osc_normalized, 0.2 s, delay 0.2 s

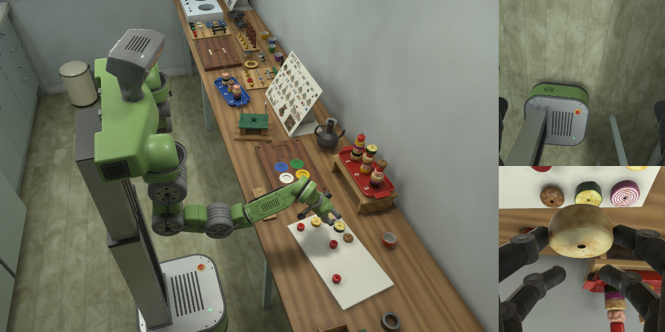R 640 -235 1020, 57 9 -82, -17 99 -1, 45, tips 19 -31 147, 18 31 147, -18 22 145, -18 -22 145. L 95 750 1008, 0 0 -100, 100 10 0, 126, tips 18 74 147, 18 -74 147, -18 -74 147, -18 74 147. Base. Camera 103 -976 2141, 20 68 -71, 96 -28 0

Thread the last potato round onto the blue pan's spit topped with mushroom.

[-0.084, 0.311, 0.173, 0.004, -0.012, -0.009, 0.52, 0.000, 0.000, 0.000, 0.000, 0.000, 0.000, 0.000, 0.000, 0.000, 0.000, 0.000, 0.000, 0.000, 0.000, 0.000, 0.000, 0.000, 0.000, -1.00, 0.000, 0.000, 0.000, 0.000, 0.000, 0.000, 0.000, 0.000, 0.000, 0.000, 0.000, 0.000, 0.000, 0.000, 0.000]
